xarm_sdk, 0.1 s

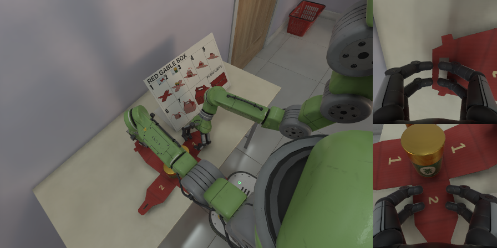R 414 -4 15, 9 64 -77, 99 -14 0, 40, tips 19 -28 131, 18 28 131, -18 28 130, -18 -28 130. L 621 112 54, 34 0 -94, -94 1 -34, 7, tips 19 12 130, 18 -11 130, -18 -11 130, -18 13 131. Base. Camera 162 263 791, 37 -37 -85, -81 -57 -10
right.set_servo_cartesian([413.6, -3.7, 15.1, 179.9, -40.0, 81.8])
right.set_gripper_position(270)
right.move_thumb(18.5, -28.2, 130.7)
right.move_index(18.4, 27.8, 130.8)
right.move_middle(-18.4, 27.9, 130.5)
right.move_ring(-18.4, -28.5, 130.3)
left.set_servo_cartesian([621.2, 112.2, 53.6, -160.0, 0.0, -90.3])
left.set_gripper_position(48)
left.move_thumb(18.6, 12.5, 130.5)
left.move_index(18.4, -10.7, 130.1)
left.move_middle(-18.4, -10.6, 130.2)
left.move_ring(-18.4, 12.8, 130.6)
base.move(0.0, 0.0, 0.0)

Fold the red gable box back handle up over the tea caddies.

right.set_servo_cartesian([413.6, -3.6, 14.9, 179.9, -40.0, 81.8])
right.set_gripper_position(267)
right.move_thumb(18.5, -27.6, 130.6)
right.move_index(18.4, 27.9, 130.8)
right.move_middle(-18.4, 28.2, 130.9)
right.move_ring(-18.4, -27.9, 131.0)
left.set_servo_cartesian([609.7, 111.9, 78.9, -150.1, 0.0, -90.3])
left.set_gripper_position(0)
left.move_thumb(18.6, 6.6, 126.9)
left.move_index(18.4, -0.9, 124.3)
left.move_middle(-18.4, -0.6, 124.6)
left.move_ring(-18.4, 1.8, 124.5)
base.move(0.1, 0.0, 0.0)
